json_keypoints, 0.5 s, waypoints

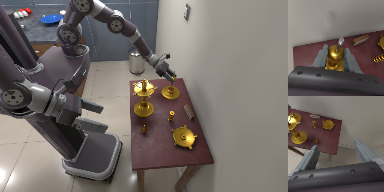R 366 -216 380, 74 24 -63, 51 -81 28, 94. L 604 317 136, 80 -13 -58, -16 -99 0, 41. Base. Camera 554 -465 795, -12 66 -74, 98 19 1
{"right": {"points": [277.7, -245.1, 455.9, 337.2, -169.6, 364.2, 395.1, -262.4, 396.1]}, "left": {"points": [507.0, 332.7, 205.9, 598.7, 287.1, 136.3, 608.3, 347.6, 136.1]}, "base": [0.0, 0.0, 0.000]}

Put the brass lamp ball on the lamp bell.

{"right": {"points": [277.9, -245.1, 455.7, 337.4, -169.5, 364.1, 395.3, -262.4, 396.0]}, "left": {"points": [506.3, 332.6, 159.4, 599.1, 292.3, 89.9, 606.9, 342.9, 89.8]}, "base": [0.2, -0.1, 0.000]}
